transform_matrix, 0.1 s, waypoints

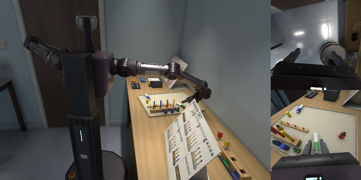R 322 -667 65, 49 59 -64, 77 -64 0, 28. L 404 380 94, 0 0 -100, 0 -100 0, 110. Base. Camera -942 -462 706, 90 14 -41, 17 -99 2
right matrix: 0.410 0.768 0.491 0.322 0.492 -0.640 0.590 -0.667 0.768 -0.001 -0.640 0.065; gripper: 0.028
left matrix: 1.000 0.000 -0.002 0.404 0.000 -1.000 -0.001 0.380 -0.002 0.001 -1.000 0.094; gripper: 0.110
base: 0.000 0.000 0.000

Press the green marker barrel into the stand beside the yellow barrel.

right matrix: 0.412 0.768 0.491 0.322 0.492 -0.641 0.589 -0.668 0.767 -0.001 -0.642 0.063
left matrix: 1.000 0.000 -0.001 0.405 0.000 -1.000 -0.001 0.380 -0.001 0.001 -1.000 0.094
